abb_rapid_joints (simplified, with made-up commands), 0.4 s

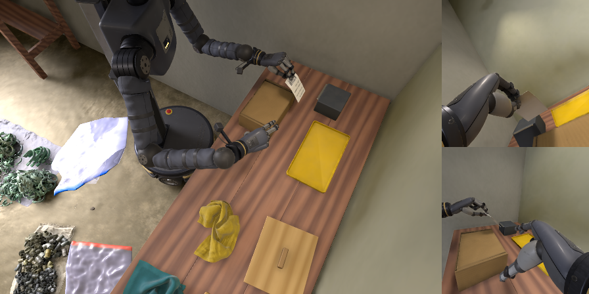R joints 11 41 10 99 97 -64 -17, 535 -291 971, 15 70 -70, 85 28 45, 96, tips 15 -12 123, 24 106 124, 6 106 125, -10 41 66, -22 39 59. L joints 20 2 -31 102 -19 -24 29, 630 -34 993, 80 -33 -51, -47 20 -86, 0, tips 15 -42 123, 22 -53 125, 6 -52 124, -10 -43 56, -22 -42 51. Torso joints 680. Base. Camera 504 -862 1915, -10 45 -89, 99 16 -3
T_ROB_R: MoveAbsJ [11.1,40.8,9.8,98.6,96.6,-64.3,-17.1], v10, fine, tool0;
T_ROB_R: g_MoveTo 96.0;
T_ROB_R: Set_thumb [15.1,-12.3,123.0];
T_ROB_R: Set_index [23.7,105.9,124.2];
T_ROB_R: Set_middle [6.2,106.4,125.4];
T_ROB_R: Set_ring [-9.9,40.7,65.8];
T_ROB_R: Set_little [-21.6,38.9,59.5];
T_ROB_L: MoveAbsJ [19.9,2.2,-31.4,102.0,-19.1,-24.2,28.8], v10, fine, tool0;
T_ROB_L: g_MoveTo 0.0;
T_ROB_L: Set_thumb [15.0,-41.9,122.6];
T_ROB_L: Set_index [22.4,-52.6,124.6];
T_ROB_L: Set_middle [6.0,-51.9,124.2];
T_ROB_L: Set_ring [-9.9,-42.6,55.8];
T_ROB_L: Set_little [-21.6,-41.6,51.1];
Set_torso [680.2];
Set_base [0.0,0.0,0.0];

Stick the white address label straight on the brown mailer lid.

T_ROB_R: MoveAbsJ [11.1,40.7,9.7,98.6,96.5,-64.3,-17.1], v10, fine, tool0;
T_ROB_R: Set_thumb [15.1,-12.4,122.6];
T_ROB_R: Set_index [23.8,106.1,124.3];
T_ROB_R: Set_middle [6.1,106.0,125.2];
T_ROB_R: Set_ring [-9.9,40.7,65.6];
T_ROB_R: Set_little [-21.0,38.8,59.5];
T_ROB_L: MoveAbsJ [11.3,-1.9,-39.4,111.3,-36.7,-30.9,36.3], v300, fine, tool0;
T_ROB_L: Set_thumb [16.5,-55.8,116.9];
T_ROB_L: Set_index [21.2,-43.4,120.5];
T_ROB_L: Set_middle [5.1,-43.6,119.5];
T_ROB_L: Set_ring [-9.9,-43.6,55.3];
T_ROB_L: Set_little [-20.9,-40.8,51.7];
Set_base [0.1,0.0,0.0];
